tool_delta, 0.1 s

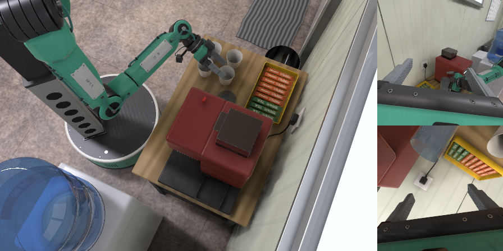R 85 1106 609, 74 49 -45, 8 61 79, 110. L 64 781 945, 26 7 -96, -96 11 -25, 110. Camera 1348, -4 95 32, 100 4 0

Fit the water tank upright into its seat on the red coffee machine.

R527510508509512542500 L500500500
